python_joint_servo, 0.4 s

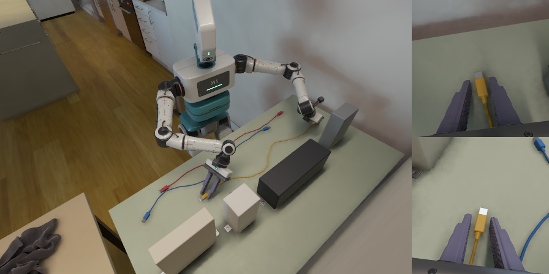R joints 83 30 -92 83 -130 108 122, 572 -316 20, 20 -64 -74, -95 -30 0, 31. L joints 81 51 -88 84 -127 110 126, 497 488 22, -8 64 -76, 99 12 0, 31. Torso joints 370. Base. Camera 1036 -492 964, -62 28 -74, 49 87 -8
right.servo_j([1.442, 0.520, -1.598, 1.443, -2.276, 1.891, 2.125])
right.gripper.move(0.031)
left.servo_j([1.416, 0.890, -1.540, 1.472, -2.212, 1.922, 2.202])
left.gripper.move(0.031)
torso.move(0.370)
base.move(0.000, 0.000, 0.000)

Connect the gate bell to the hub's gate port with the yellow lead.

right.servo_j([1.450, 0.515, -1.619, 1.432, -2.262, 1.879, 2.138])
left.servo_j([1.409, 0.890, -1.542, 1.469, -2.215, 1.915, 2.204])
